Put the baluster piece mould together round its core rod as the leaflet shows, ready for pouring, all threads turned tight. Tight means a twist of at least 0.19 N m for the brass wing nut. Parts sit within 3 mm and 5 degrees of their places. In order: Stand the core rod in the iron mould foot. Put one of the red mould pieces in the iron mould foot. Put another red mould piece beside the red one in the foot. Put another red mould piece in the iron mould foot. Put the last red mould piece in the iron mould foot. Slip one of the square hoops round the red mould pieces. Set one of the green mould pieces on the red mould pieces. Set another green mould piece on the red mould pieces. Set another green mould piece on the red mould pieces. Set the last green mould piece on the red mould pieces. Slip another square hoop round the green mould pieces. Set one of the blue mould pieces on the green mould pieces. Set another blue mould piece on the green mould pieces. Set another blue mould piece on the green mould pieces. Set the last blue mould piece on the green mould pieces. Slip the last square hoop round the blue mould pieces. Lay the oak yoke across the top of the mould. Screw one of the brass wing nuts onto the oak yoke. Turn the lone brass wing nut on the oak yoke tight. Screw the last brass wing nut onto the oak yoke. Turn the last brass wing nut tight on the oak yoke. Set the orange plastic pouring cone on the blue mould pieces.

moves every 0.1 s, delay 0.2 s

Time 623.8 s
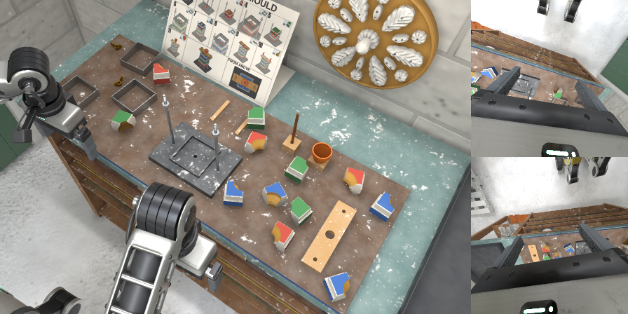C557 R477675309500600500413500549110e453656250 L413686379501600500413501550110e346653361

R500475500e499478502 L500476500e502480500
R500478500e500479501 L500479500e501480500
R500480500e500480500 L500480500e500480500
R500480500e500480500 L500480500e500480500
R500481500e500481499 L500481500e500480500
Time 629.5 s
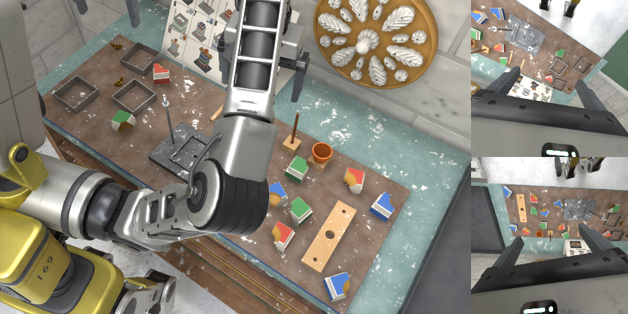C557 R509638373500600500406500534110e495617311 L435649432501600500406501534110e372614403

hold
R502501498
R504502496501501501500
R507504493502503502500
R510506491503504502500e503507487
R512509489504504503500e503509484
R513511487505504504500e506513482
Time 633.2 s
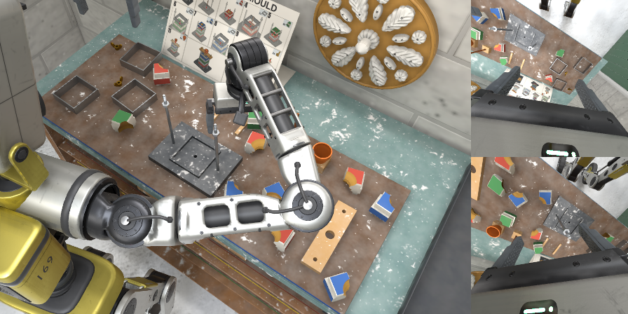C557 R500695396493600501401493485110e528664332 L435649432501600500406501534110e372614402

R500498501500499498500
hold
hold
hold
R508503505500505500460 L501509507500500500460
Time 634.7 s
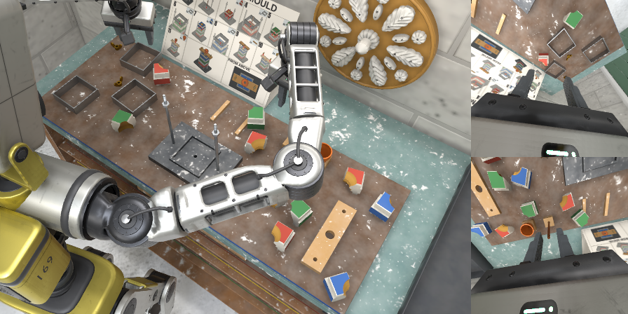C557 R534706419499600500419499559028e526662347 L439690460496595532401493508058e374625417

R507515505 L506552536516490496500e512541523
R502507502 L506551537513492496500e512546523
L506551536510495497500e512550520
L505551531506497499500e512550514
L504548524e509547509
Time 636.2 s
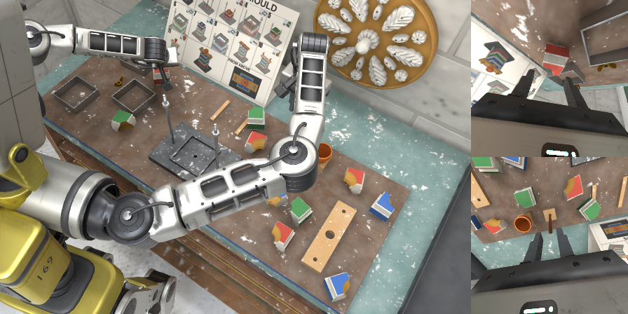C557 R540718424500600500419499558028e525666353 L444738489493581558401500488058e385667434

R500519500
R500511499
R500505500
hold
R500500500
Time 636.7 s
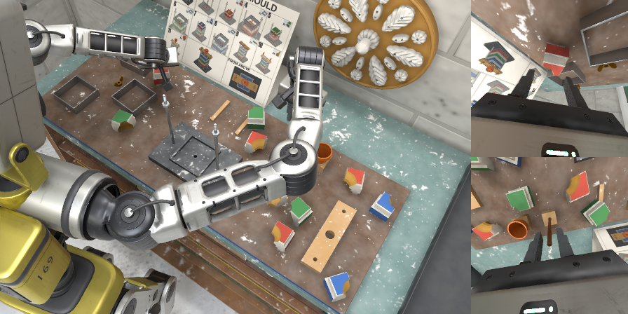C557 R540727424500600500419500558028e525670354 L444739489493581558401500488058e385667434

R500500500500500500472
hold
hold
hold
hold
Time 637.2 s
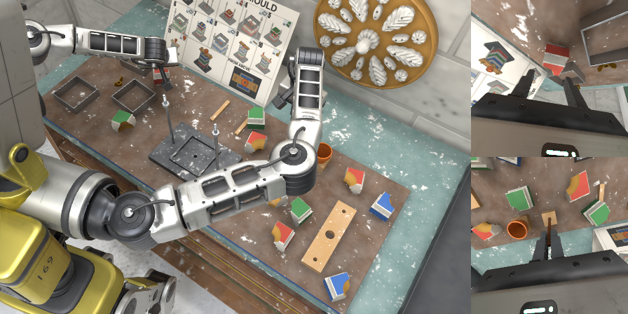C557 R540727424500600500419500558007e525670354 L444739489493581558401500488058e385667434

hold
R500496500
R500492500
R500488500
R499483500
R497471500
R492459499500499500500
R477456496500495500500e498480495
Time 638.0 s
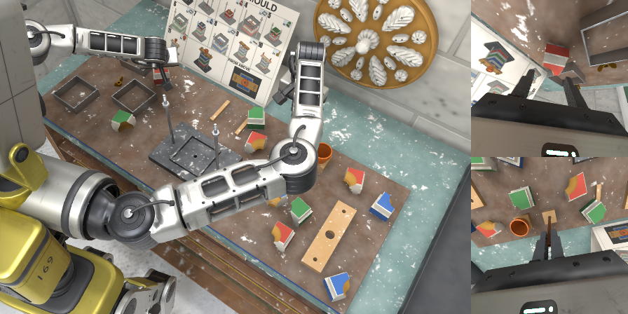C557 R540722424500600500419500558007e525668354 L444739489493581558401500488058e385667434

R460460494500489500500e499482493
R448471492500478500500e500489493
R442483491500468500500e500494496
R438494491499461501500e499497500
R437502491499458501500e498498505
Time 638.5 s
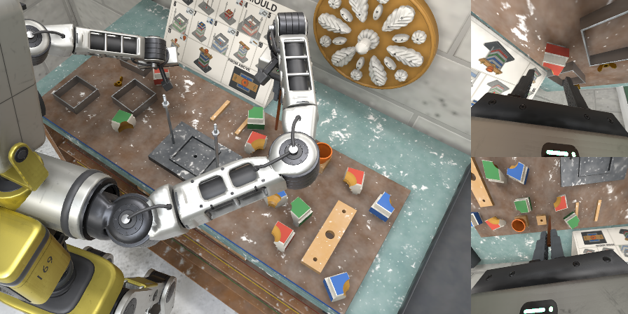C557 R524701422500600500409500542007e525660351 L444738489493581558401500488058e385667434

R437510491500460501500e497500509
R438517491500465501500e496501513
R440523491500475501500
R445527492500485501500
R462531494
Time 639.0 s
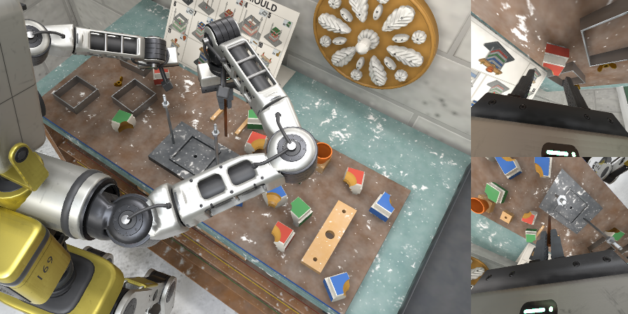C557 R490704417501600500404501472007e523659354 L444738489493581558401500488058e385667434

R479533497499498501500
R490525499
R496515500
hold
R500502500
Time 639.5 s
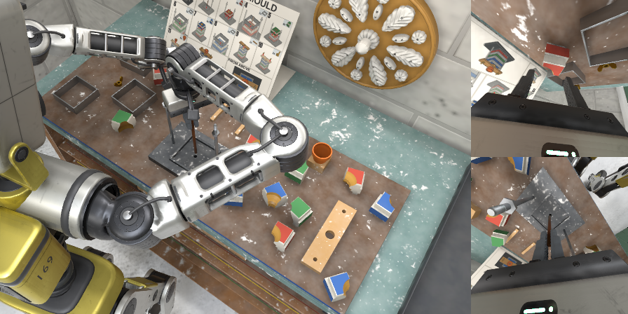C557 R472719415500600499409500459007e521663362 L444739489493581558401500488058e385667434

R500500500
hold
L499501500
R500501500 L498506500
R500503499501500499500 L497512500
R500506499 L497516500
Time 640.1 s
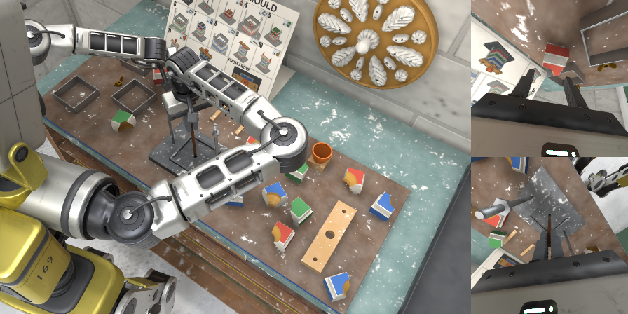C557 R472720415500600499409500459007e521664362 L444739489493581558401500488058e385667434

R499507500 L498516500
R500507500 L500512500
R500508500 L500508500
R500508500
R500507500 L500501500
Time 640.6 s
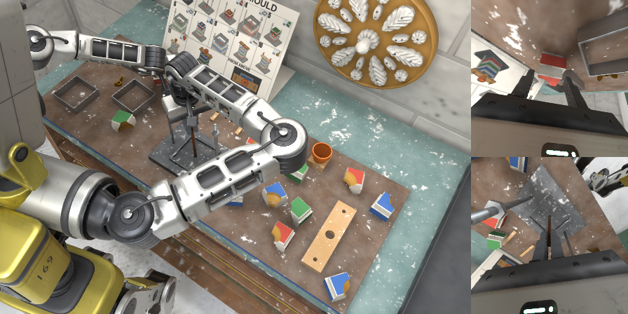C557 R471724415501600500409501459007e521666363 L443746489493581558401500487058e385671434

hold
R500501500
Re500495499 L501500500500500500474
hold
hold
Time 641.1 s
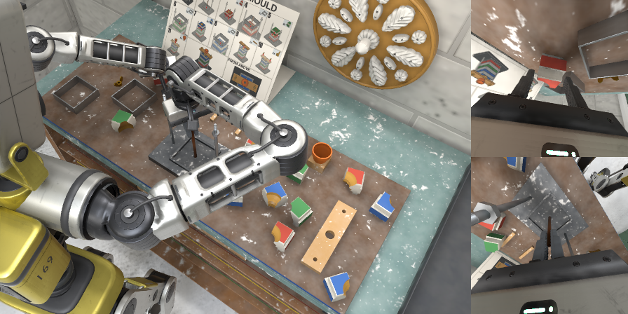C557 R471726415501600500409501459007e521667363 L443747489493581558401500488058e385672434

hold
hold
hold
R500500500500500500513
hold
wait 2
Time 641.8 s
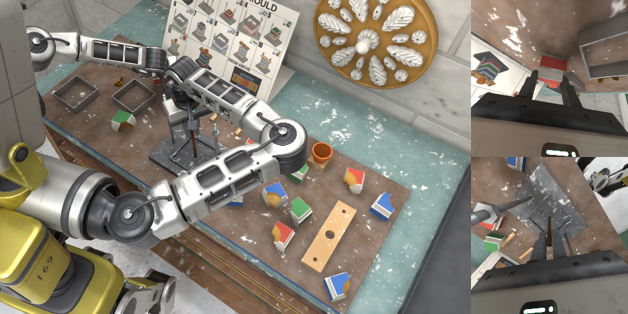C557 R471726415501600500409501459020e521666363 L443747489493581558401500488044e386672434

R500497500 L500496499
R500491500 L500490499
R503479501 L501475495500502500500
R508463501 L503457489499504500500
R521459502500502500539 L504445482498506501500
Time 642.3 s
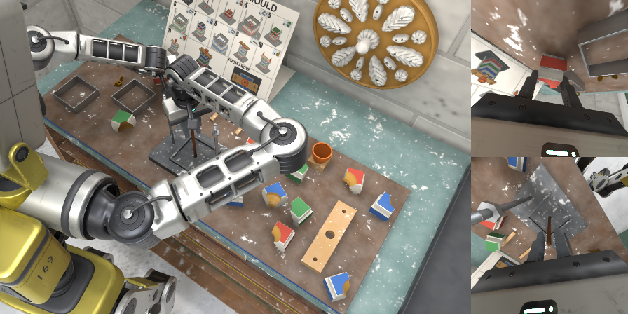C557 R471725415500600500409501459020e521665363 L443745489493581558401500488044e385671434

R539468504500505500500 L507441474498510501500
R552484504500512500500 L509442469498514500500
R558500503500523500500 L510445465498517500500
R560510501500533500500e508507478 L511449459499521500500
R559514500500539500500e507507479 L513454454500525500500
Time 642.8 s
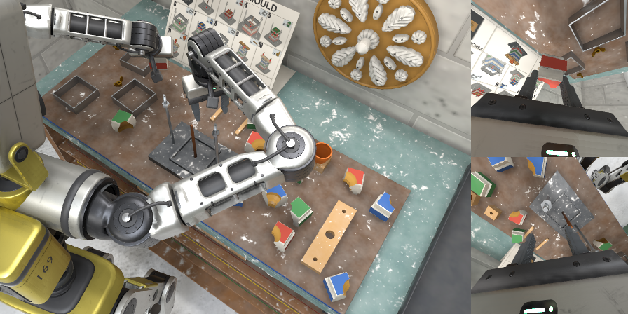C557 R487708416500600501405500468059e524661354 L446717477502582556400500504044e377651433

R559515498500544499500e505507484 L515456450501526500500
R559516496500548499500 L515458449502525499500
R558515493500550500500 L515461447502520499500
R557516491500552500500 L514466444501513499500e504477482
R557516488500553499500 L514479441501507500500
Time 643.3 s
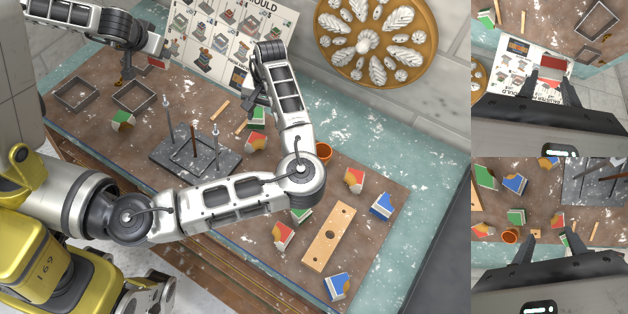C557 R521715415500600500410500543059e528666344 L453691451527582551412500547044e367636428

R556516486500552499500 L514496439
R556516483500550499500 L512520448
R555516480500548499500 L508544466
R553515477500540499500 L504559481
R552514475500528499500 L502564488
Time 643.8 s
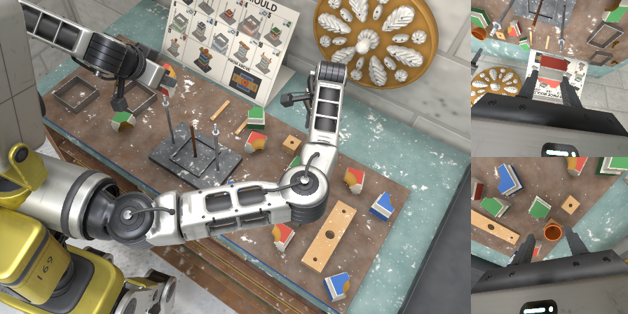C557 R552724408499600500487500599059e529670340 L460685420534581549419499558044e375627418

R547518474500516499500 L501565491e527521500
R539525477e499507510 L501565492
R526525483500500500500 L501559493
R513519492 L500549495e519533507
R504512498 L500535498e510534512
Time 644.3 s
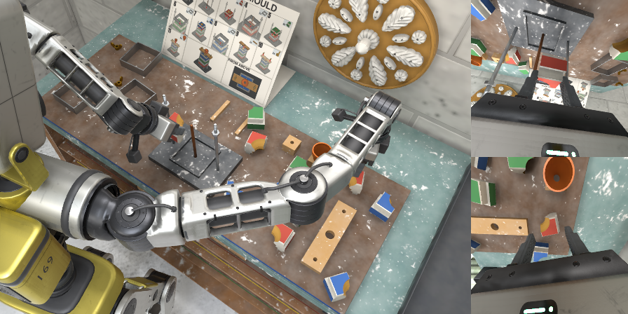C557 R579734393500600500534500594059e529674342 L461720413534581548418500558044e390638418

L500520499e504525510
R500501500 L500509500e501513506
L500503500
R500500500
hold
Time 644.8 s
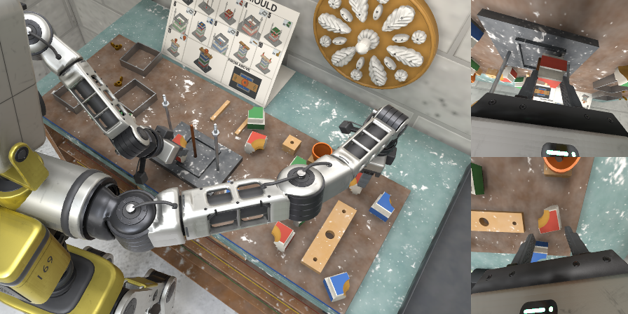C557 R582740391500600500533500594059e528677344 L461737411534581548419500558044e396652422

hold
R500506501500501499500 L502501499500501499500e500503501
R499513502 L505502499e500509504
R500516501 L504503500e500512505
R500515501 L501505500e499511505
R500512500 L500506500e499513505
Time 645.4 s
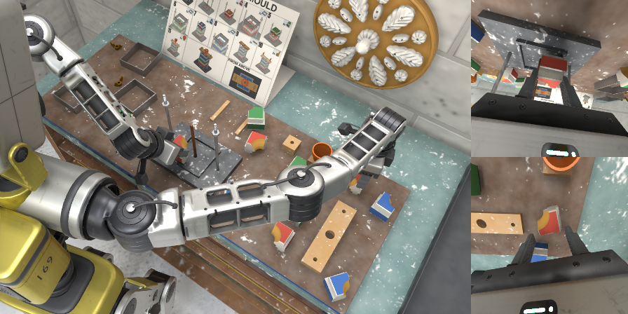C557 R582743392501600500534500594059e528677344 L462738411535581548419500559044e396654423

R500508500 L499507500e500513504
L500506500e499511504
L500504500e499509503
L500502500e499505502
hold
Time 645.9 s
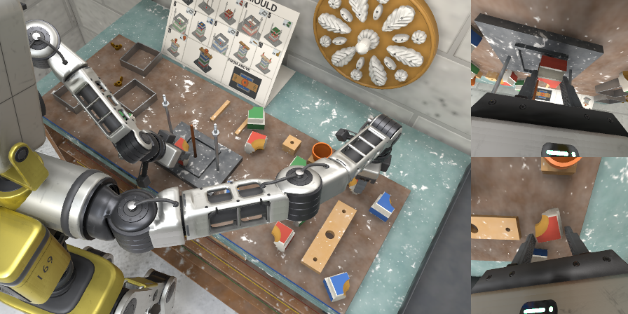C557 R582749392500600500534500594059e528680346 L463741411535581548419500559044e396661425

hold
R500500500501500500474
hold
R500500500
hold
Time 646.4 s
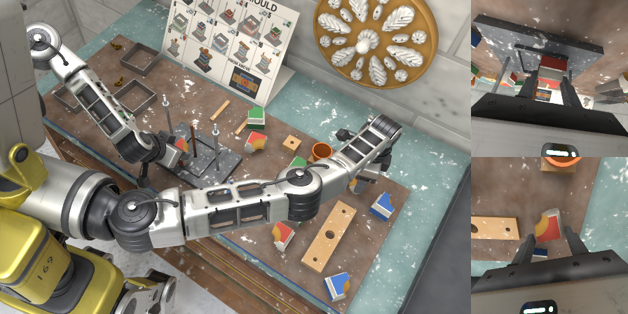C557 R582748392501600500534500594054e528680345 L463742411535581548419500559044e396662426

hold
hold
L500501500500500500510
L500501500500500500507
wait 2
R500497501 L499496500
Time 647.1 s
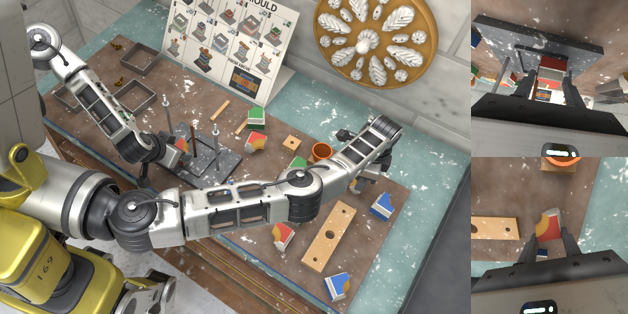C557 R582748392501600501534499594044e528680345 L463742411535581548419500559051e396662426

R499491501 L498489499
R497478505 L490479498498496498500
R494463510 L476468496494491497500
R489455521500499500500 L460469496487482494508
R482456532500496500500 L445483499481471491500
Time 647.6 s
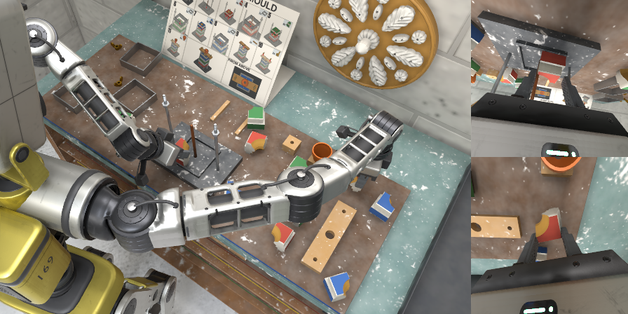C557 R582744393501600501534499594044e528678344 L461737411535581548418502557051e393659427

R474467540499490500500 L441495506477462490500
R466482545499483500500 L447500514476457491500
R460493544500478500500 L456502522476455493500
R454498540500473500500e494493514 L464502530478454495500
R450500535500470500500 L470502539480453497500
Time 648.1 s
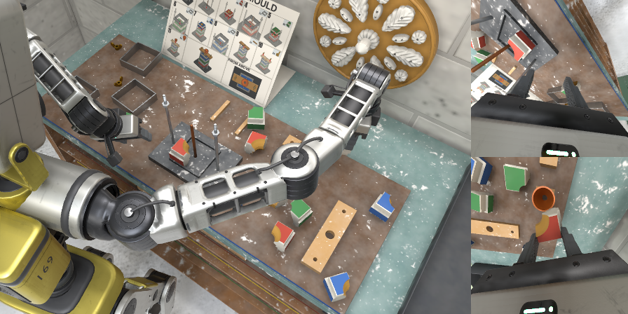C557 R570725411501600500519500598044e526671354 L434728413525591534404527498059e367659439

R447501530500469501500 L476501548481452499500
R444502524500470501500 L483500555484455501500
R442503518500470501500 L489500560487460503500e491504500
R440503512500472501500 L494500562490466503500e504503501
R439503507500474501500 L498500560493473503500e514504502
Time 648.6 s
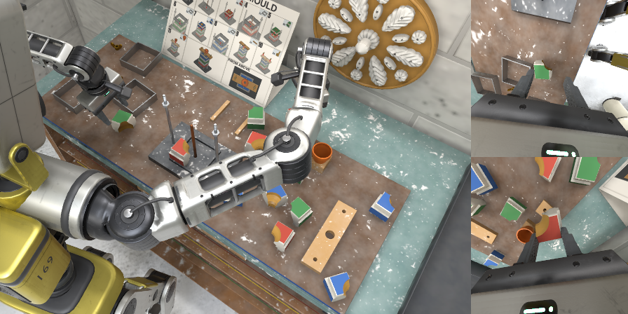C557 R542725430501600500464500593044e523668360 L419729437508599512446514417059e344666442

R439503503500477501500 L501500549496481503500
R439503499500480501500 L502500532498490502500
R439503495500485501500 L502500516500496501500
R439502493500490500500
R440505490499495500500 L501500501
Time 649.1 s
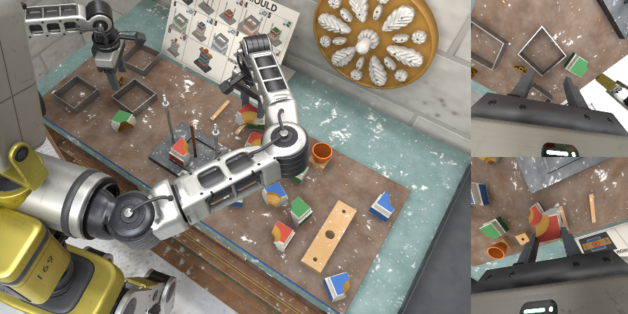C557 R505727433500600501423500564044e521667363 L418729465500600499490499401059e350668442

R442509488e491497515
R453515489500500501500
R471523493 L500500500500500500500
R486524496
R495516498
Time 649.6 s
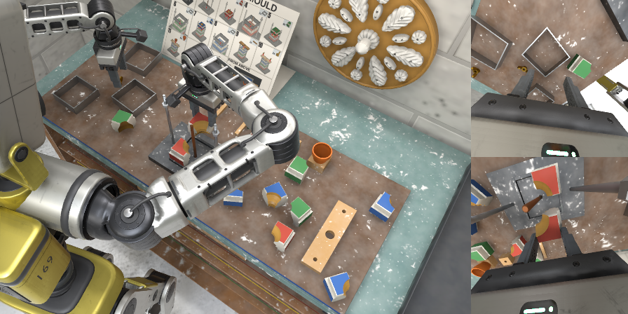C557 R476731428501600500419500558044e518667370 L418729466500600500490500401059e350668442

R499508500
R500503500
hold
hold
R500501497
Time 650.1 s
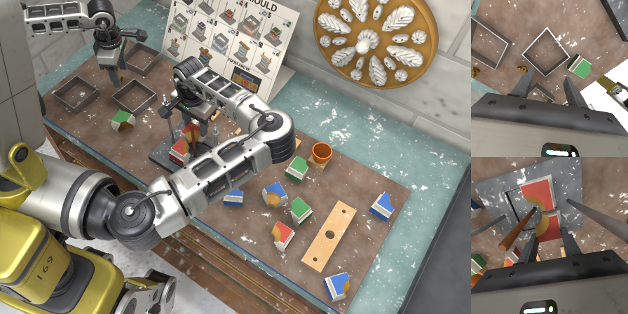C557 R473739427500600500419500558044e517670372 L418729466500600500490500400059e350668442

R500503496
R500504497
R500505499
R500506500500500501500
R500507500
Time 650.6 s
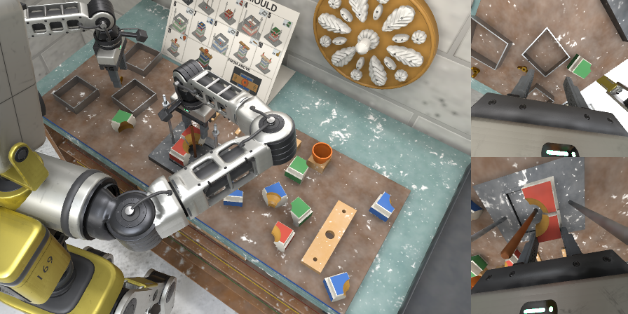C557 R473740426500600500419500558044e517671371 L418729466500600500490500400059e350668442

R500506500
R500504500
R500502500
hold
hold
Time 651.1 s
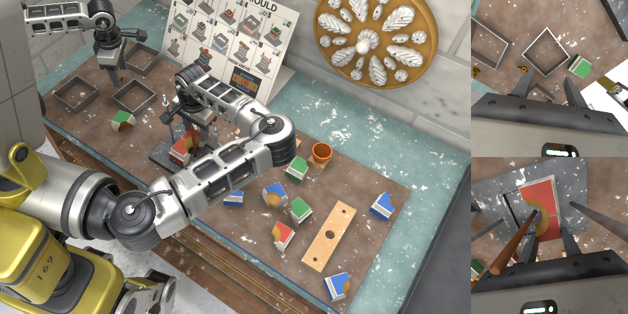C557 R473743426499600500419499558044e517673371 L418729466500600500490500400059e350668442

R500501500500500500510
R500501500500500500507
hold
hold
R500497501500501500500
R501491501
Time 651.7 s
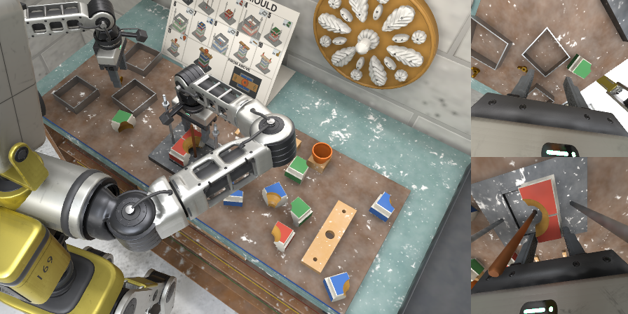C557 R473744426499600500419499558051e517673371 L418729466500600500490500400059e350668442

R507479502500505500500
R517465505500513500500
R529465509500527500508e504483490
R539477513499542500500
R545489515499550499500
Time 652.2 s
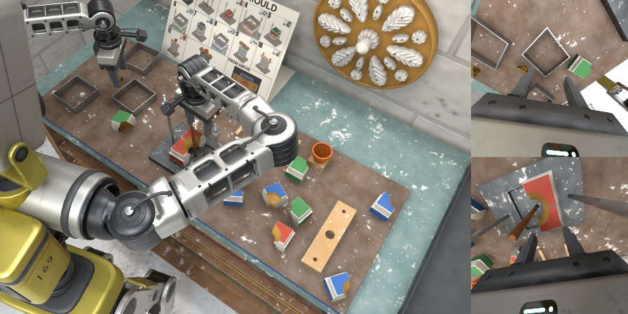C557 R476734427499600501425499566051e518669369 L418729466500600500490500400059e350668442

R547497515500551499500
R540501512500541499500
R526502508500524499500
R513501505500511499500
R505501502
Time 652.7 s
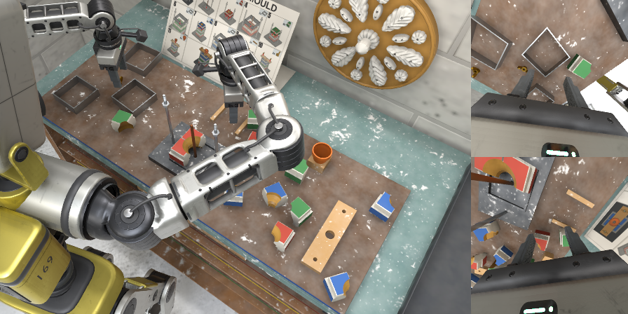C557 R499728434500600500500500600059e520667366 L418729466500600500490500400059e350668442

hold
hold
hold
B500500497
B500500487
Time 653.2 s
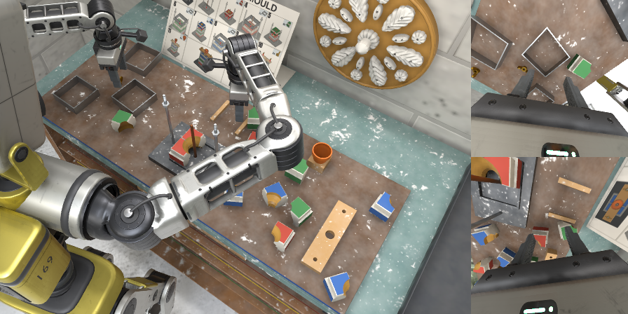C557 R503729436500600500510500599059e520667366 L418729466500600500490500400059e350668442

B500500473
R501500499 L501500499 B500500460
L502500499 B500500449
R501500499 B500500439
B500500433
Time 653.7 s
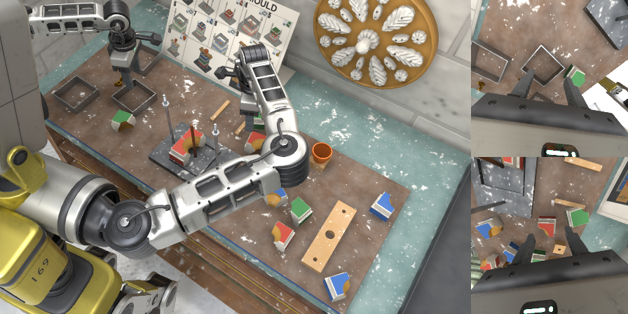C557 R512729425501600500519500598059e522667357 L430729464500600500481500402059e358668446

R501500499501501500500 B500500429
B500500428
R500500500500500500500 B500500430
B500500435
R499500500 B500500442
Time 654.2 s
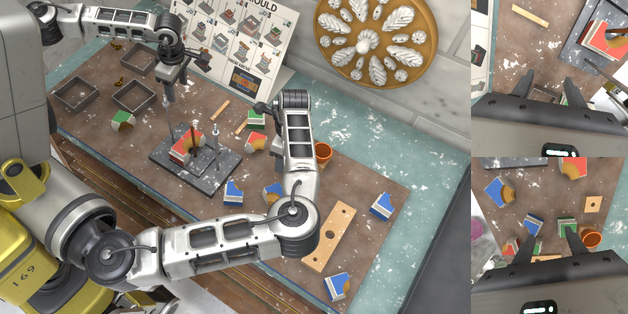C557 R531729392501600500545499589059e523667323 L463729451500600500455500410059e388668452

B500500451
B500500463
R500500501 B500500476
L499500501 B500500490
R499500502
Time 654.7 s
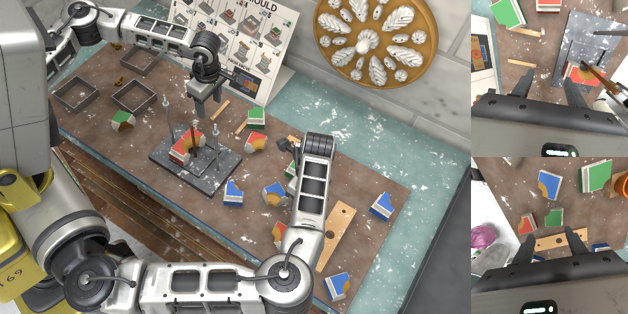C557 R539729366500600500561500579059e517667298 L483729436500600500439500420059e412668452

hold
hold
L500500500
hold
hold
R494502491500498500500 L510501496500496500500
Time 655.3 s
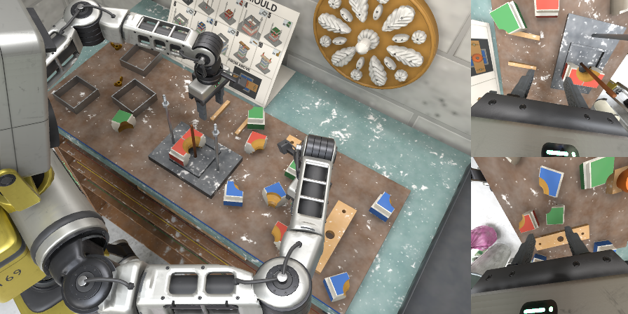C557 R539729365500600500562500579059e516667297 L484729436500600500439500421059e413668452

R487506480500497500500 L522503491500492500500
R483517470500497501500 L537505484501486500500
R481525468500497501500 L548507481501482500500
R487524478 L548515481500488500500
R494517491 L541522484
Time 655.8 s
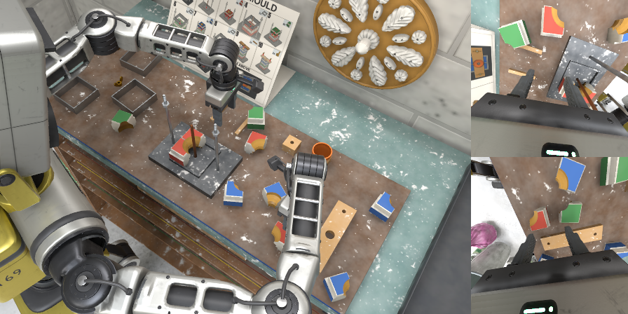C557 R533734355500600500559500581059e515669288 L496730431500600500452500412059e422670446

R497509497 L525522491501499499500
L511516496
R500500500 L503508499
hold
hold
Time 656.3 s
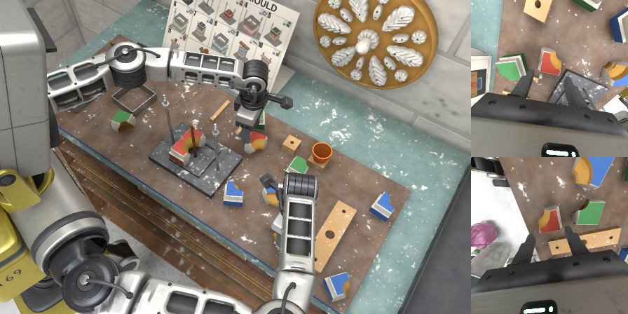C557 R530740351500600500558500582059e514672282 L510740425500600501459500409059e439677426

hold
L501507500
L501515500499500500500
L501515500
L500509500
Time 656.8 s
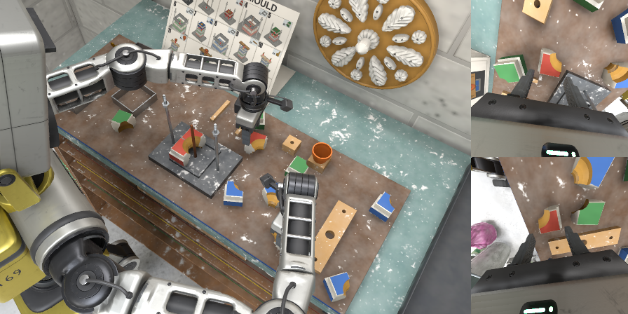C557 R530740351500600500558500582059e514672282 L511742425500600500459500409059e439678426

L500504499
hold
hold
L500500500500500500473
hold
hold
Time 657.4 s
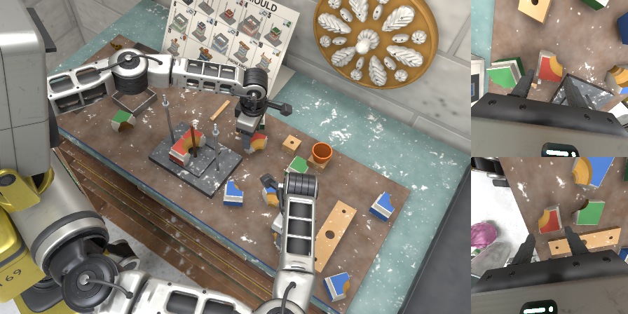C557 R530740351500600500558500582059e514672282 L511746425500600500459500409059e439681425

hold
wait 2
L499494500500502500500
L498487500500506500500
L493476499500519500500
L487470498500533500500
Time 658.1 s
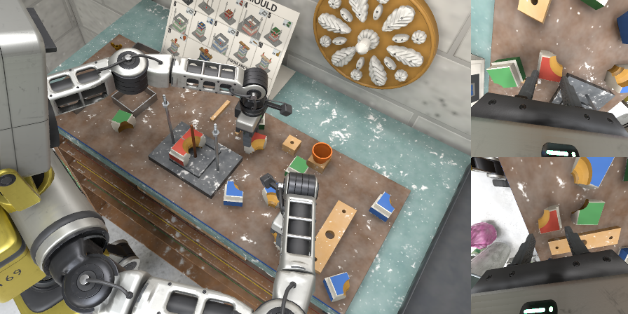C557 R530740351500600500558500582059e514672282 L511745425500600500458500409044e439680426

L485474497500544500500
L484484497499551501500
L485490497499553501500
L485491498500553501500
L484491497500554500500
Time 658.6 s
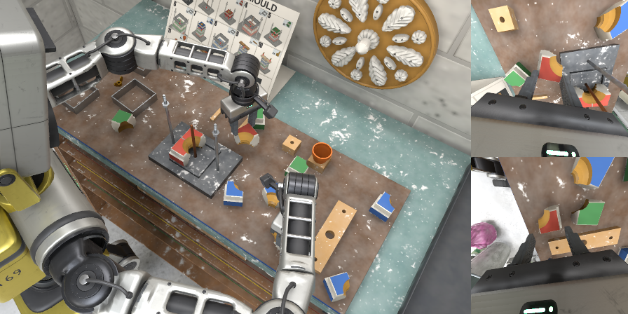C557 R530740351500600500558500582059e514672282 L504733423500600500411500455044e433673435

L482491496499552500500
L473494495499542501500
L465499494500529501500
L469510495500515500500
L479520496
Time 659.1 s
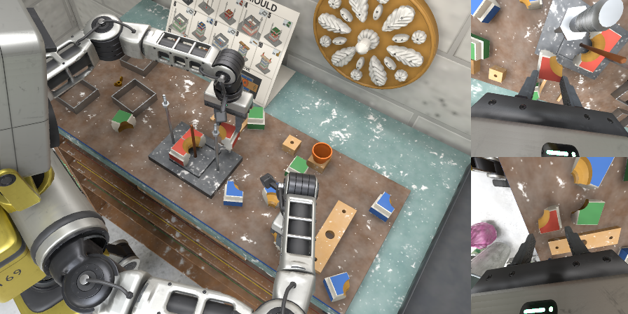C557 R530740351500600500558500582059e514672282 L493728421500600500412500547044e425671444

L489520498
L496513499
L499506499
hold
hold
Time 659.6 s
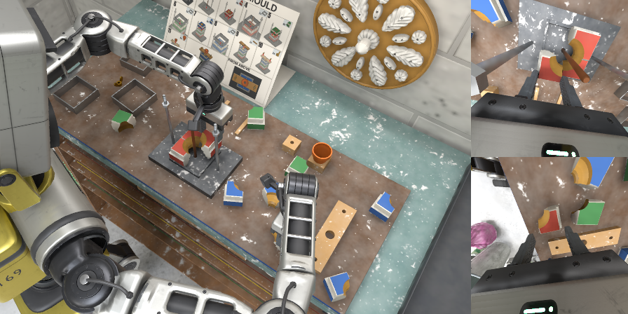C557 R530740351500600500558500582059e514672282 L483736420500600500419500558044e418674449

hold
R500507501 L498501499
R500514501500500499500 L496502499
R500514500 L497504499
R500509500 L499505500499500500500
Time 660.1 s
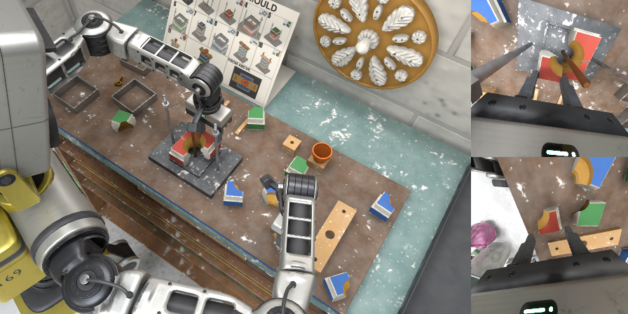C557 R530742351500600500558500582059e514672282 L483737419500600500419500558044e418674450

L500506500
R500501500 L500506500e502500499
hold
hold
hold
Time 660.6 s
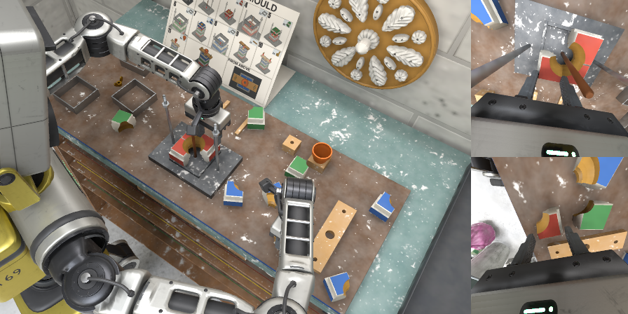C557 R530745351501600500558500582059e515674283 L482739419500600499419500558044e417675450

R500500501500500500473 L500500500
hold
hold
hold
hold
